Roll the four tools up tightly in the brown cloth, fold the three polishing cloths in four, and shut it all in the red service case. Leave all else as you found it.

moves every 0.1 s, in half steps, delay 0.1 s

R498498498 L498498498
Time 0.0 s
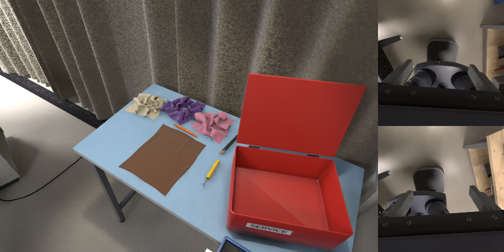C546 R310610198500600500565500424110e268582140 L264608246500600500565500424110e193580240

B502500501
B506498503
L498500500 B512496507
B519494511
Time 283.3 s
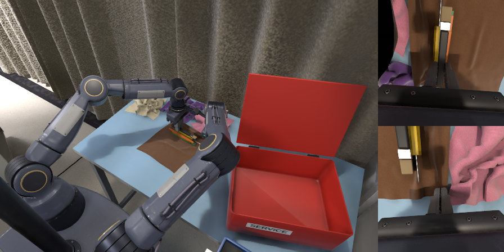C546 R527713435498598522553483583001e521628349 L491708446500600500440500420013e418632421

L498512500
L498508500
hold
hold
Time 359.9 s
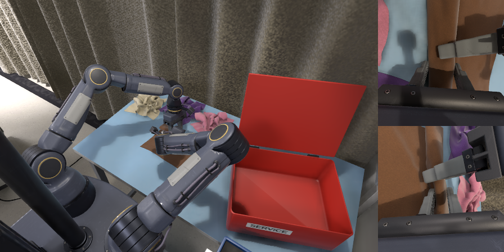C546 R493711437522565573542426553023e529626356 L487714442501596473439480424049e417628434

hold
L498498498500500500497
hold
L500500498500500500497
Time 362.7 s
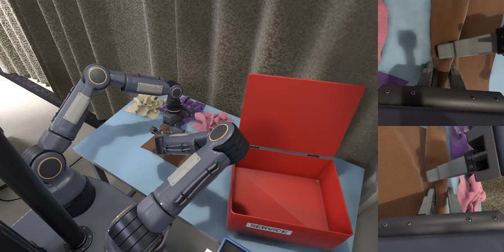C546 R493711437522565573542427553024e528625356 L486714442501596473439480423029e417628434

hold
hold
hold
hold
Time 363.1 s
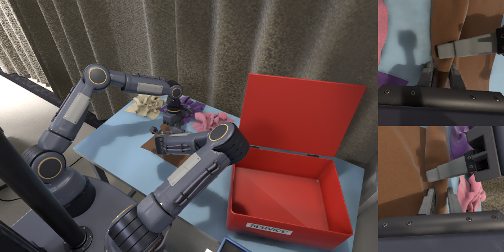C546 R493711437522565572542427553024e528625356 L486714442501596473439480423029e417628434

hold
hold
hold
hold
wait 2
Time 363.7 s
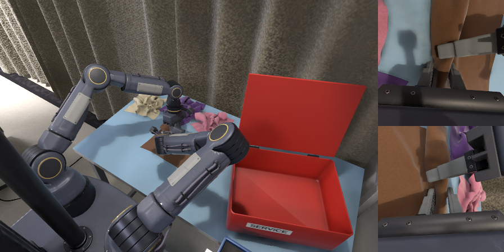C546 R493711437522565572542427553024e528625356 L486714442501596473439480423029e417628434

hold
hold
hold
hold
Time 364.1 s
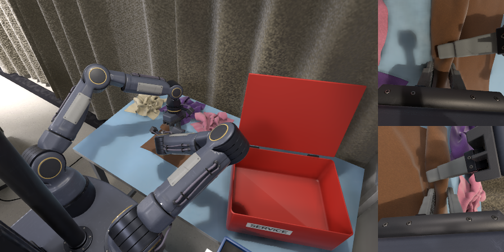C546 R493711437522565572542427553024e528625356 L486714442501596473439480423028e417628434

hold
hold
hold
hold
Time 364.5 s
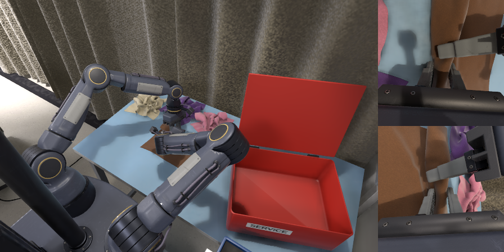C546 R493711437522565572542427553024e528625356 L486714442501596473439480423028e417628434

hold
hold
hold
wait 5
R502498500502500500513
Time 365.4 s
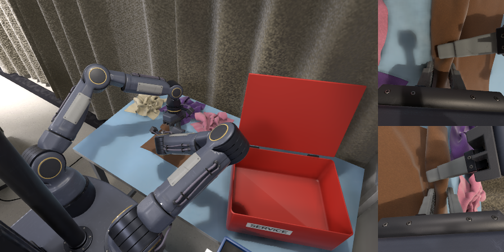C546 R493711437522565572542427553024e528625356 L486714442501596473439480423028e417628434

R502496500 L499500496500500502500
R502490498
R499484494500500498514
R496480487 L498500498498502500497
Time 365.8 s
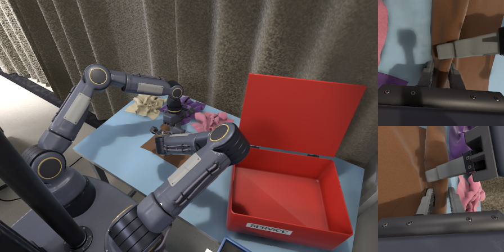C546 R493710437522565573542426553036e529625355 L487714442501596473439479423028e417628434

R493480481500500500506 L498500498
R496480478 L498500498502500500500
R500480476496500503508 L498500498506500497500
R505478473493500505500 L498500498511500492497
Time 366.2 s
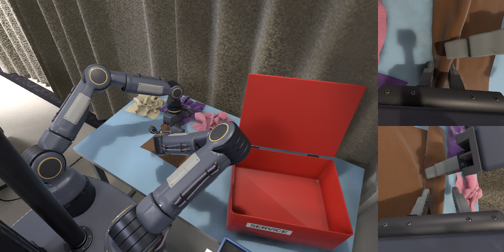C546 R493706433522565572542427553050e528621352 L486715442501596474439479424026e417628434

R513476469488500510500 L498500498514500487500
R519478468484500513500 L497500496520500484500
R521480468480500514500 L498500498523500482500
R520484474478500516500 L498500498525500481500
